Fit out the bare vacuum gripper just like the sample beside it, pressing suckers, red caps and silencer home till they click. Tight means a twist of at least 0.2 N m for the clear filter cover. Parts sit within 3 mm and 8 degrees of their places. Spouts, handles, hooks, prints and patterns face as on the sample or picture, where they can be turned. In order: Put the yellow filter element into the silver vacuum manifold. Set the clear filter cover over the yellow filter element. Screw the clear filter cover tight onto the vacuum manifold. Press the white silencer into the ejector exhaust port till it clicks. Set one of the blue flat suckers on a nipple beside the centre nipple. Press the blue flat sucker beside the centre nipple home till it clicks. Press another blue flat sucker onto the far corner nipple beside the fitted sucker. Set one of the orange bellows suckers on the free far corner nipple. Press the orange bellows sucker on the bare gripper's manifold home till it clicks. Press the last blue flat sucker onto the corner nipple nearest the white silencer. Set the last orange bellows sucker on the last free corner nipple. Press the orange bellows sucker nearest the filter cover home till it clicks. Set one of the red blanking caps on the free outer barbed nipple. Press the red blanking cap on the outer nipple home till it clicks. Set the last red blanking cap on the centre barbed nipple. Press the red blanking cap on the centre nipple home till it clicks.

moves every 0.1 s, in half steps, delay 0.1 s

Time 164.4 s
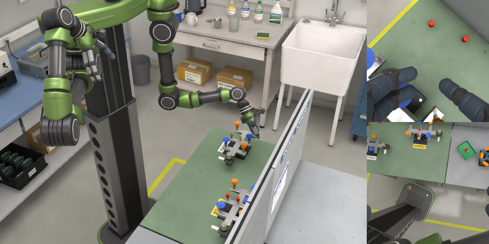C538 R427674554539592495475505403126t500425646i512574647m488574647e400692488 L589822636536593508517502401026t500522646i512479646m488479647e482781662

L632546518502496511500
L617566516502496511500
L599580515501496509500
L571588512500498507500
L549588510502498506500
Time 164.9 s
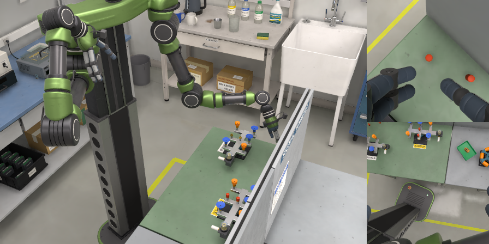C538 R427674554539592495475505403126t500425646i512574647m488574647e400691488 L613835639528595510519504402027t500523646i512478646m488479647e507775660

L529580508
L516566507
L508542505
L502520503500500500500
hold
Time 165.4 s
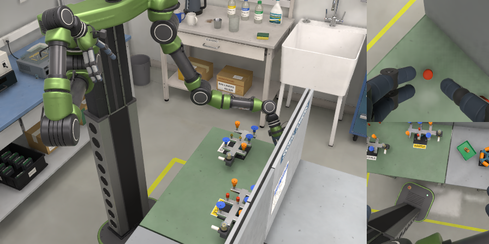C538 R427674554539592495475505403126t500425646i512574647m488574647e400691488 L617847640526596511520505402027t500523646i512478646m488479647e515772660

L498500501
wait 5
L498498501
hold
hold
L500512500
L501526502
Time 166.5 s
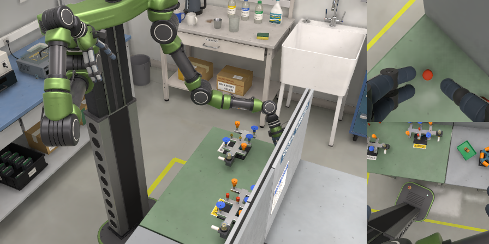C538 R427674554539592495475505403126t500425646i512574647m488574647e400691488 L617848640526596511520505402027t500523646i512478646m488479647e515772660

L503540501
L502546503498500501500
L502544503
L502536503
hold
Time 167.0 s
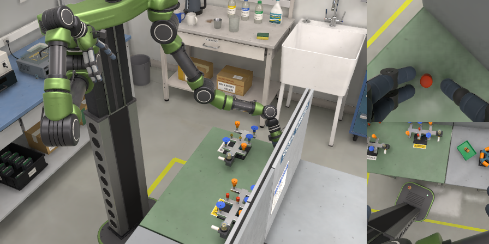C538 R427674554539592495475505403126t500425646i512574647m488574647e400691488 L617857640526596510520505402027t500523646i512478646m488479647e520770659

hold
hold
L498500501
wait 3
Lt500495500i500504500m500505500
hold
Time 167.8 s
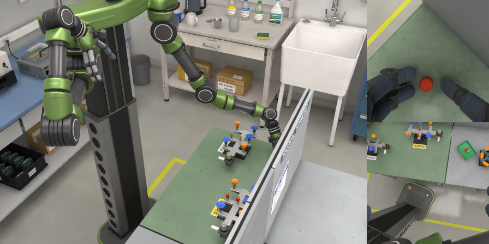C538 R427674554539592495475505403126t500425646i512574647m488574647e400691488 L618858640526596510520505402026t500522646i512479646m488479647e521769659

Lt500495500i500504500m500505500
Lt500495500i500504500m500505500
Lt500495500i500504500m500505500
Lt500495500i500504500m500505500
Lt500495500i500504500m500505500
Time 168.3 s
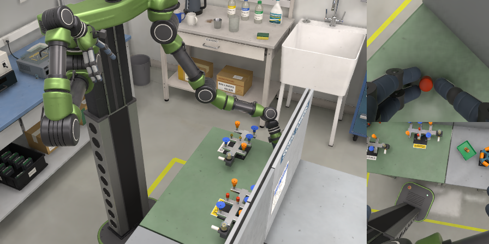C538 R427674554539592495475505403126t500425646i512574647m488574647e400691488 L618858640526596510520505402013t500515646i512484646m488486647e521769659

Lt500495500i500504500m500505500
Lt500500499i500504500m500501500
Lt500501499i500505500
Li500505500m500500499
Lt500494499i500500499m500504499
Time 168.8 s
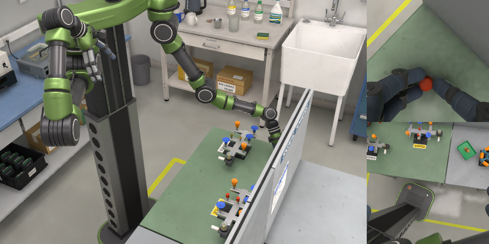C538 R427674554539592495475505403126t500425646i512574647m488574647e400691488 L618858640526596510520505402008t500514645i512489647m488488647e521769659

Lt500491498i500501499m500506498
Lt500493499i500499499m500504499
Lt500495498i500502499m500505498
Lt500495498i500504498
Lm500506498
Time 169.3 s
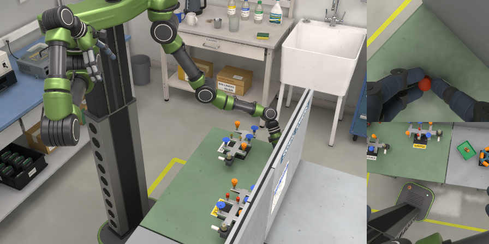C538 R427674554539592495475505403126t500425646i512574647m488574647e400692488 L618858640526596510520505402006t500511646i512488646m488488647e521769659

hold
hold
L497478502t500494498
L497454502i500504499
L492424503500502500500m500507498
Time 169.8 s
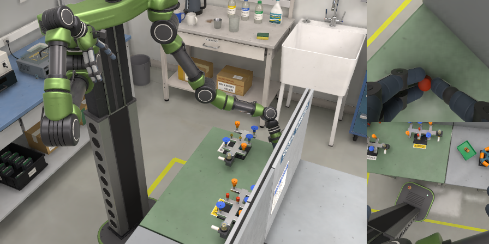C538 R427674554539592495475505403126t500425646i512574647m488574647e400691488 L617857640526596510519505402006t500511645i512488646m488488647e520770659

L486402504
L470388509501504502500
L455380512t500493497i500505498m500507497
L435384517502504503500
L417394522502504503500
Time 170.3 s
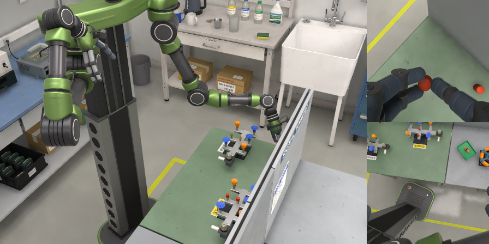C538 R427674554539592495475505403126t500425646i512574647m488574647e400691488 L611834642526596510517505402005t500511645i512489646m488489647e508775661

L400410525502506503500m500507497
L386426529503506501500
L375444531502506503500
L370460534502506503500
L368474534502506503500
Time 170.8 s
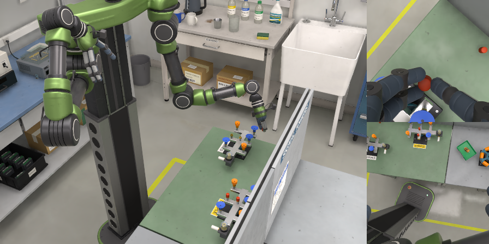C538 R427674554539592495475505403126t500425646i512574647m488574647e400692488 L592820646525596510514507401005t500511645i512489646m488488647e492780662

L365484533
L368498534502504503500
L374510532502504503500
L392530528
L414544521501504502500
